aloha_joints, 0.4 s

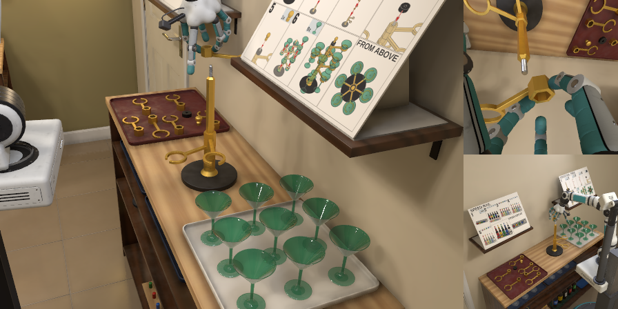R joints -10 -1 99 14 61 -51, 572 143 1257, 31 27 -91, 49 77 40, 125, tips 0 -122 125, 28 -7 149, 26 36 146, -26 36 147, -15 -5 146. Torso joints 683. Base. Camera 351 -1014 1587, 21 85 -49, 97 -23 4
[-0.167, -0.017, 1.726, 0.253, 1.073, -0.889, 0.79, 0.000, -0.122, 0.125, 0.028, -0.007, 0.149, 0.026, 0.036, 0.146, -0.026, 0.036, 0.147, -0.015, -0.005, 0.146, 0.683, 0.000, 0.000, 0.000]

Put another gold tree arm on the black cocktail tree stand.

[-0.124, -0.006, 1.717, 0.269, 1.079, -0.960, 0.79, 0.000, -0.123, 0.124, 0.021, -0.007, 0.148, 0.026, 0.036, 0.147, -0.026, 0.036, 0.146, -0.008, -0.004, 0.142, 0.683, 0.000, 0.000, 0.000]
